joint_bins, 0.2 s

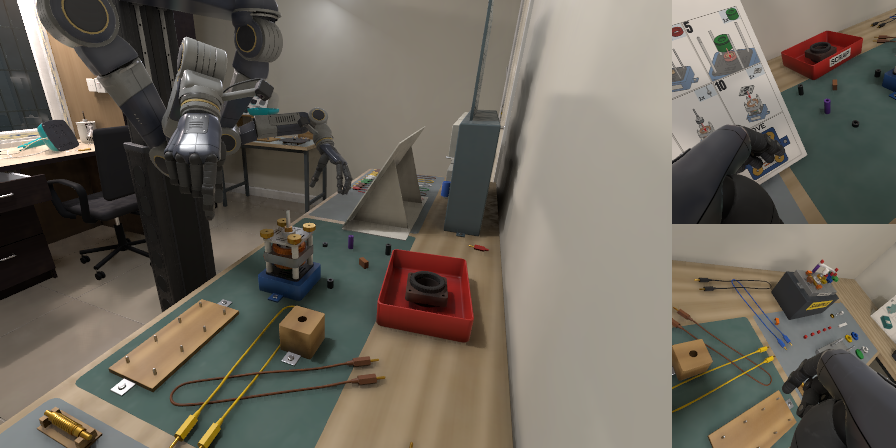R joints -82 28 74 123 -54 -94 27, 398 -200 1021, 0 0 -100, 70 -72 0, 40, tips 15 9 125, 16 84 125, 6 43 74, -10 41 66, -21 39 60. L joints 10 -26 48 113 63 -87 -43, 242 307 903, 1 -43 -90, -100 -2 0, 95, tips 15 8 124, 21 -101 126, 4 -102 125, -13 -102 121, -28 -100 105. Torso joints 685. Base. Camera 855 -502 1202, -53 75 -39, 81 59 2

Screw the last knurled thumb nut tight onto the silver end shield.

139 122 133 136 150 130 102 107 128 128 128 128 128 128 128 128 128 128 128 128 128 128 128 128 128 128 128 128 128 128 253 128 128 128 128 128 128 128 128 128 128 128 128 128 128 128 128 128 128 128
